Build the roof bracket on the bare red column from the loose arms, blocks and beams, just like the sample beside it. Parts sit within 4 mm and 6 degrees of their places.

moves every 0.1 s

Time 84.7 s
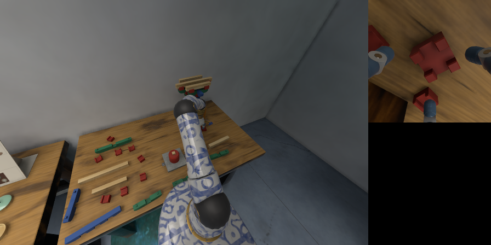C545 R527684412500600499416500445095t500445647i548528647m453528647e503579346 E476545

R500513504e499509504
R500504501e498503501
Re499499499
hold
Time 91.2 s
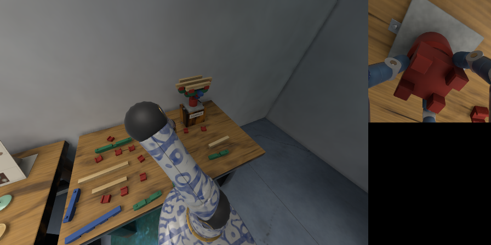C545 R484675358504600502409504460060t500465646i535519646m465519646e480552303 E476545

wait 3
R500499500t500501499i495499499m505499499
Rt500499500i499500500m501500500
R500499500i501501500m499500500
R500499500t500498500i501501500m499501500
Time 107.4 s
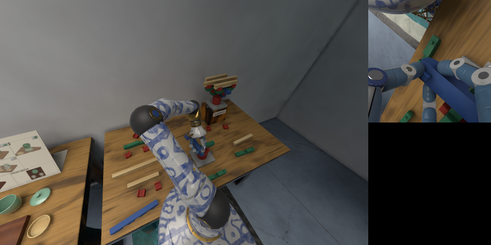C545 R527651347520581445469558575022t500484645i517510646m482510646e476566319 E476545

R534507517501498499500
R518513510t500503499i488497495
R507510504
R502504502
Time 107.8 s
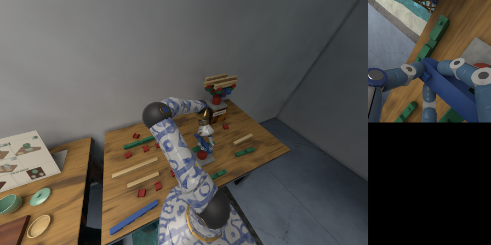C545 R537655351521581446468558575022t500484645i517510646m482510646e480569327 E476545

Rt500501500i489498496m510498496
Rt500499500i491499497m509499497
R501500500
R502503501504499501500i490498496m510498496
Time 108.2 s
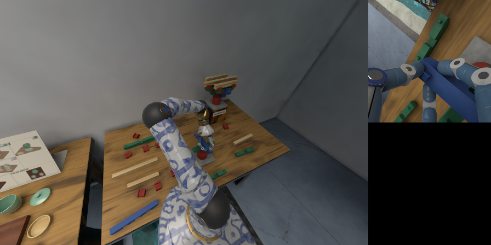C545 R537655352522581446468558575022t500483645i517510646m482510646e480569327 E476545

R503505501507499503500
R502506500506500503500t500501500
R501508500i488497495m512497495
R500509500t500500501i490498496m510498496
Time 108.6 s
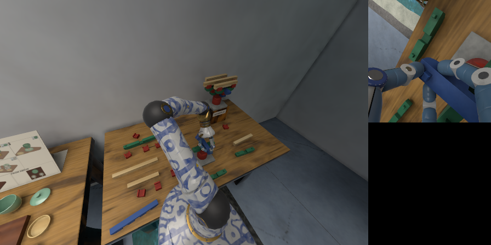C545 R538658352519586452466552579022t500483645i517510646m482510646e481567326 E476545

R500509500
R500507499
R500506499
R500503501
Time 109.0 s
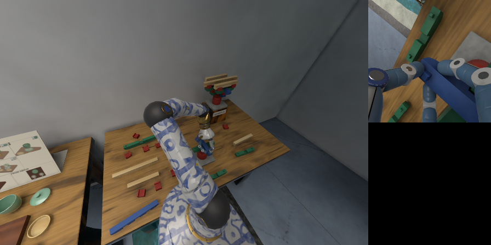C545 R538661352520586452466552579022t500484646i517510646m482510646e481569327 E476545

R500501502
R500501501
R500501499
hold
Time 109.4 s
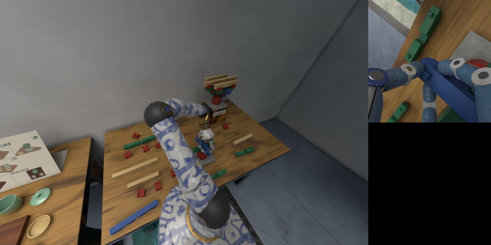C545 R538662352520586452466552579022t500483646i517510646m482510646e481569327 E476545

R500500500
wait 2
R500500500
hold
Re497504501
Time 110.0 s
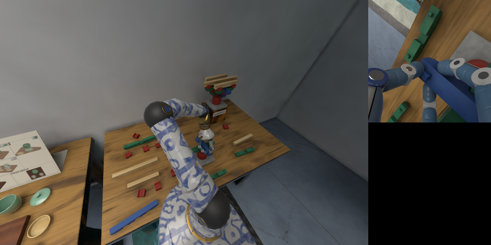C545 R538662352520586452466552579022t500483646i517510646m482510646e481569327 E476545

R500503501499500500500
R500506501498500500500
R500507500498500500500
R500506500
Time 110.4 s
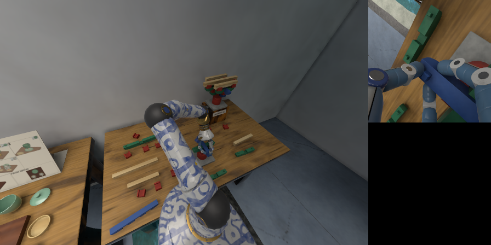C545 R538665352520584450466554577022t500483646i517510646m482510646e480572329 E476545

hold
hold
R500500500
hold
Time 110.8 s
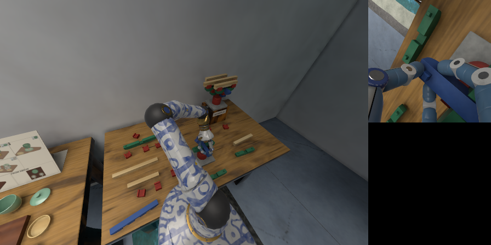C545 R538665352520584450466553578022t500483646i517510646m482510646e480572330 E476545

Ri492499497m508499497
Ri497500499m503500499
R501499499i501500500m499500500
Rt500498500i501501500m499501500
R500499500t500497500i501501500m499501500
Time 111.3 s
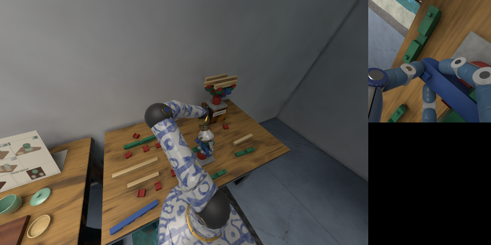C545 R538665352520585450466553578026t500482646i519511647m480511646e480572330 E476545

R500499500t500497500i502501500m498501500
R500496500t500493500i505503500m495503500
R500485500t500487500i509506500m491506500
R500473502500499500500t500483500i513508500m487508500
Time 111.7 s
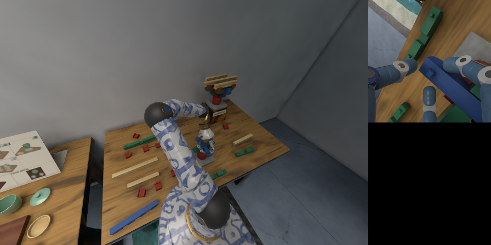C545 R538661352520585450466553578043t500471646i525515647m474515646e481571328 E476545

R502462510500494500500t500482500i515509500m485509500
R506460522501488500500t500485500i513507500m487508500e505487491
R510479539502479501500m492504500e505499503
R512502553502471501500m497502500e506510515
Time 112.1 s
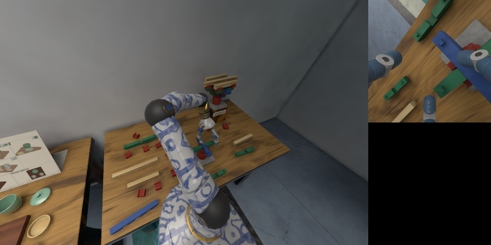C545 R541649365529586458449551569076t500454646i539522647m460523647e483566326 E476545

R513517560502465502500e508515520
R512522560503463502500e509514518
R513524559503462503500e511513517
R512525559503462504500e514512518
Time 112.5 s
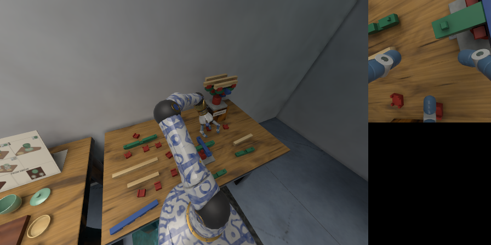C545 R546657387541588476422548540077t500454646i540523647m460523646e487572334 E476545

R513526559503463504500
R513527558503464504500
R513529557502468503500
R514531555502473503500
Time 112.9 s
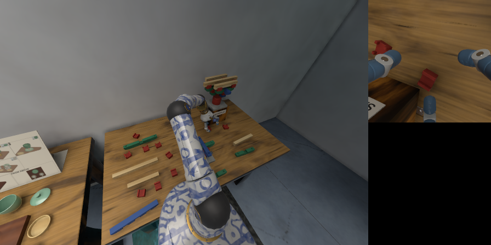C545 R551669412543590499410543498077t500454646i540523647m460523647e497579344 E476545

R513532550502483502500
R512531543
R507528529
R504524517
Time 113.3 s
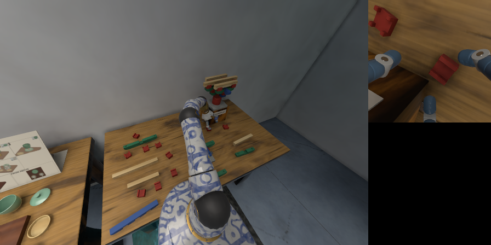C545 R556682430541591505410541485077t500454646i540523647m460523647e508595353 E476545

R502514507
R500506502
hold
R500500500
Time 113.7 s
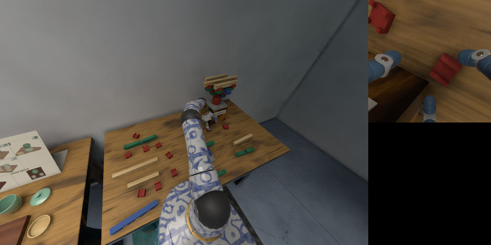C545 R556685431541591506410541485077t500454646i540523647m460523647e509599354 E476545

R500502501t500503500i497499500m502498500
R501513502t500508500i493496500m507496500
R501525503t500512500i489494500m510494500e501521504
R501526502t500512500i489494500m510494500
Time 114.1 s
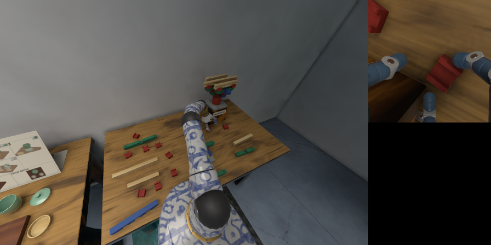C545 R556690432541591506410541485063t500461646i534520647m465520647e510603355 E476545

R500519500t500511500i490494500m510494500
R500510499t500503500i496498499m504498499
Rt500501500i498499500m501500500
Rt500501500i497499499m502499499
Rt500505499i493497498m507497498
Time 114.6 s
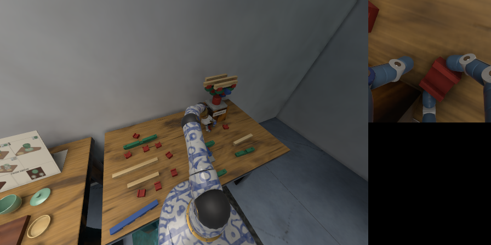C545 R556695432541591506410541485047t500470646i527515647m472516646e510606356 E476545

Rt500507498i490495497m510495497
hold
hold
hold
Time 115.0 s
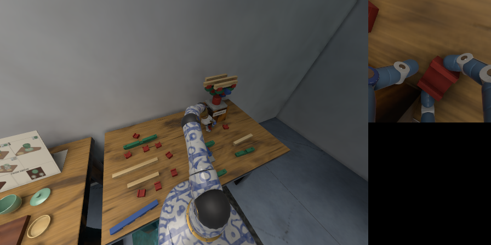C545 R556695432540591506410541485039t500476645i526512646m473513646e510606356 E476545

R500486500
R499471499
R493456491500499500500
R486448481500498500500
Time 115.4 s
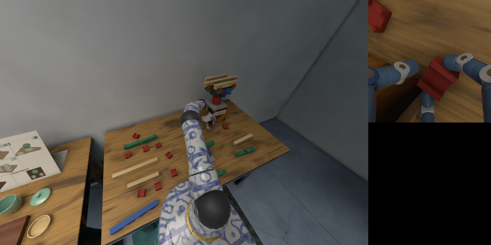C545 R556687431541591507410541485039t500477644i526512646m473512646e508598354 E476545

R478446472499497500500
R475450466499496500500e472447468
R473456460499495500500e472449462
R472462453498495500500e475451457
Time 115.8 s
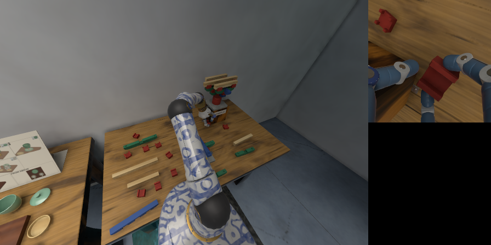C545 R547666420540591510411541481039t500477644i526512646m473512646e497574340 E476545

R472470448498496500500e478455453
R473477445498496500500e482459450
R473484442498495500500e486463448
R475488440498495500500e491467447
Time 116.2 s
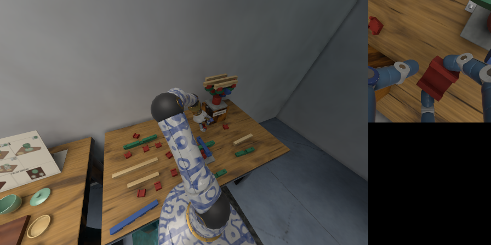C545 R534654395539591513413541473039t500477644i526512646m473512646e489556319 E476545

R476492439499496500500e495471446
R476495439499496500500e499474447
R478497443498496500500
R481500450498497500500
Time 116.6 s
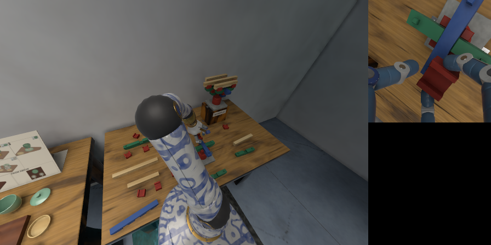C545 R524651370537592515415540466039t500477644i526512646m473512646e489544297 E476545

R488507467
R493513483
R497510494499500499500
hold
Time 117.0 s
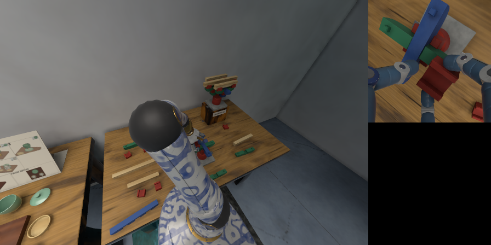C545 R521655360537592515415540465039t500477644i526512646m473512646e489543291 E476545

R501500499
hold
hold
R499503499499500501500
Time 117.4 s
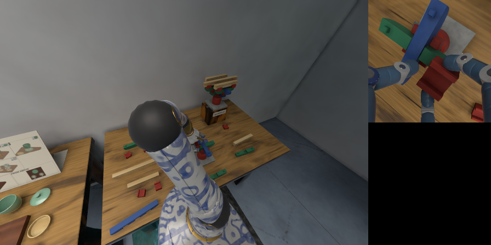C545 R521655360538591515416541465039t500477644i526512646m473512646e489543291 E476545

R499506498499500502500
R499508499500500502500
R500507500
R500506500
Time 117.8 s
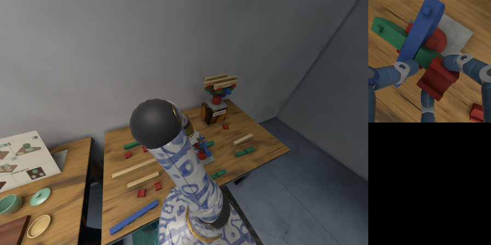C545 R521658360536592514415539465039t500477644i526512646m473512646e489543293 E476545

R500505500
R500504500
R500503500
R500502500
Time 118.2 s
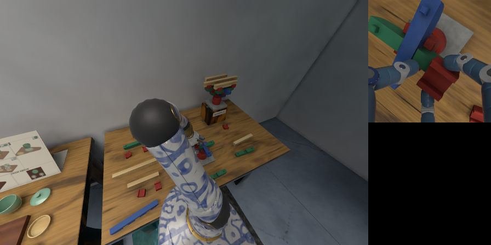C545 R521660360536592514415539465039t500477644i526512646m473512646e488544294 E476545

hold
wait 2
R500499500t500494501i497502499m504501499
Rt500484502i506507500m494507500
Rt500479502i513511501m488510501
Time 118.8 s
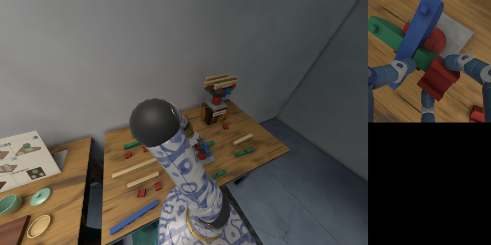C545 R521660360536592514415538465046t500470646i528514646m472514646e488544294 E476545

R500499500t500484501i514510501m487510501
R500496500i509506500m491506500
R500485500t500497500m496502500
R502474502499501500500
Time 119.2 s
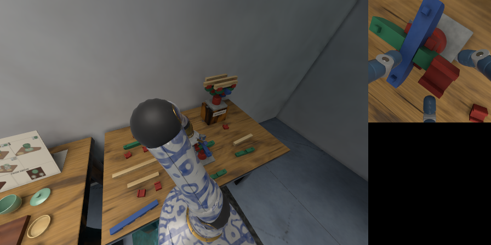C545 R521657360536592514415538465077t500454647i540523647m460523647e490543292 E476545

R512468512498509502500e512495499
R523469525496518503500
R531481537495528505500
R536495541494535507500
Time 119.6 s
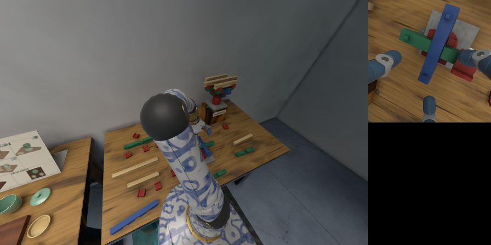C545 R528645369533594502407533485078t500454647i541523647m459523647e492544300 E476545

R537505541495538508500m501500500
R536509539496538509500e514539569
R535511537498538509500e525540563
R534513536499538510500e536539555
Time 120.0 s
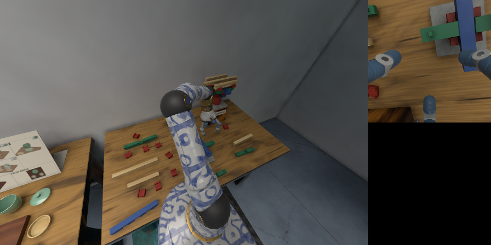C545 R543648385516597480409522535077t500454647i541523647m460523647e498560330 E476545

R533514534501538510500e543536545
R532515532503538510500e547534536
R531517532504538510500e550532529
R531518531505538510500e549529521
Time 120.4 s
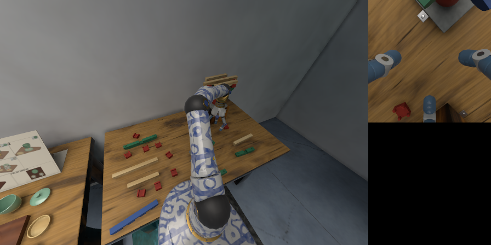C545 R555655399490597479439511579077t500454647i541524647m460523647e517576346 E476545

R530519530507538509500e545525514
R530520530508539508500e541523509
R530520530509539507500e535519505
R529520530510539506500e527515503
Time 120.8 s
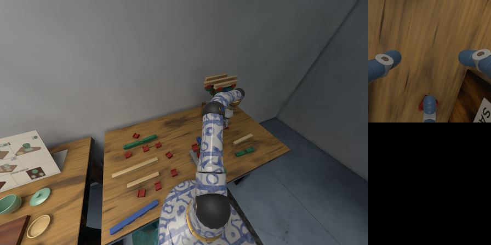C545 R567663412472596498489499599077t500454647i541523647m460523647e535586351 E476545

R529521530510539505500
R529522531511538504500
R529523532512538502500
R530524532512539500500
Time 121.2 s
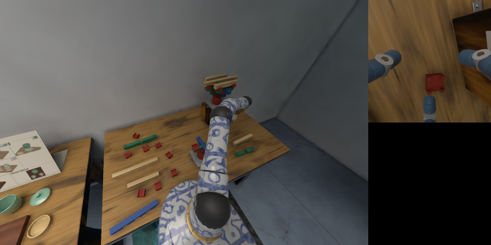C545 R579672426472592527544487589077t500454647i541523647m460523647e543593352 E476545

R529524532511537499500
R527525530510534498500
R520523524508525498500e495519506
R512518515505515498500
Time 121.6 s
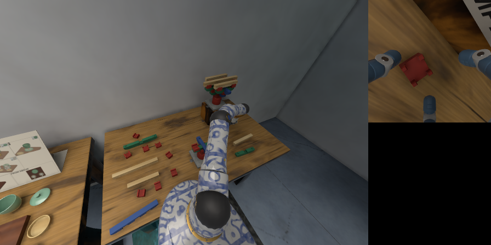C545 R590683439490588547578478558077t500454647i541524647m460523647e544601354 E476545

R506510507
hold
hold
hold
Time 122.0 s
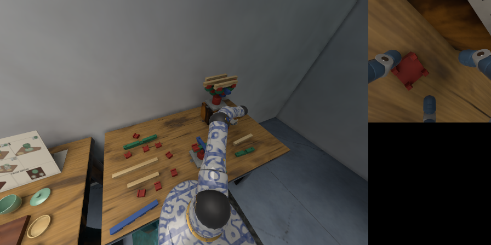C545 R592686440493587549581476553077t500454647i541524647m460523647e544603354 E476545

hold
R499513500500500499500t500503500i498499500m502499500
R498525499t500508500i493496500m507496500
R499526499t500512500i490494500m510494500
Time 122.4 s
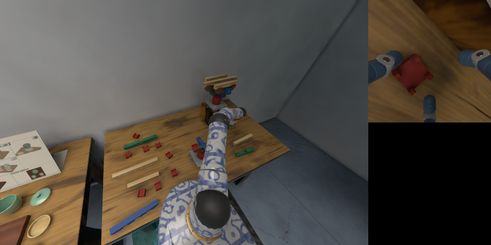C545 R592689440494587549581475553075t500455647i540523647m461523647e544606355 E476545

R500518499t500512500i490494500m511494500
R500510499t500511500i490494500m510494500
Rt500503499i496498499m504498499
Rt500505498i493496497m507496497
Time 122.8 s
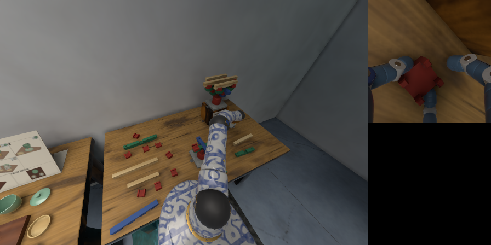C545 R592696440494587549581475553048t500469647i527516646m472517647e545609355 E476545

Rt500506498i493496498m508494497
hold
Rt500507498m506493498
hold
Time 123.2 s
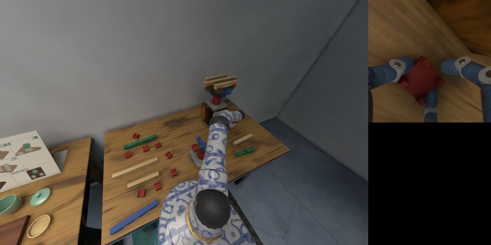C545 R592696440494587549581475553041t500470646i521512644m475517646e545609355 E476545

hold
R500485500m505492498
R498470498
R487458488500498500500
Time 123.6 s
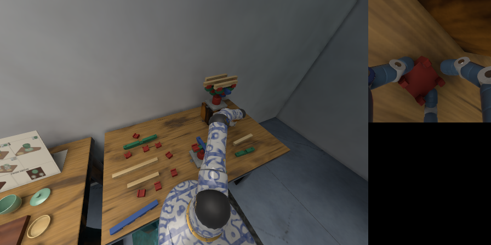C545 R591690440494587550581475553040t500470646i520512644m474517646e543604354 E476545

R474456477500496500500e467449493
R463458468499496501500e460446488
R457464463499495501500
R455468461499494501500
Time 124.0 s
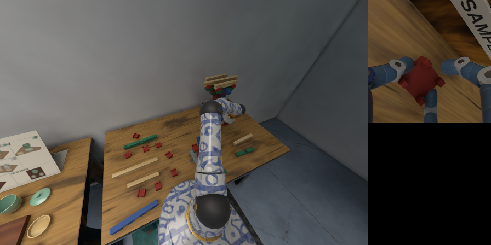C545 R578672428491586550578474557040t500470646i520512644m474517646e529581349 E476545

R454470460498494501500
R453471459498494501500m505491498e467456468
R452473458498494501500
R452476458498494501500
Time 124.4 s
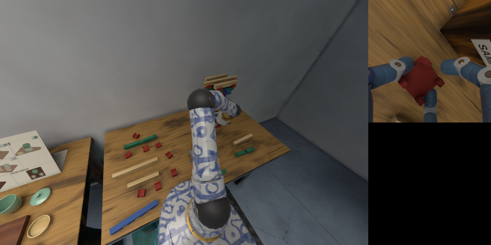C545 R558660410487586549573475563041t500470646i520512644m473516646e515561335 E476545

R452479458498494500500
R451483457498494500500
R450487456499494501500e488469451
R454492459499494501500
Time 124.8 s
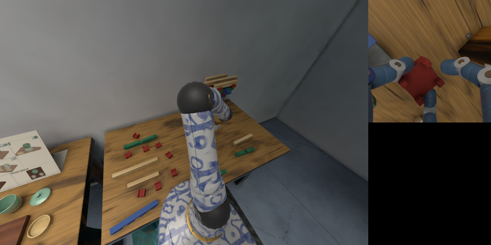C545 R538653392483586547568475569041t500470646i520512644m473516647e509546315 E476545

R458497464498495501500
R471505475
R485512487
R494511496499499500500
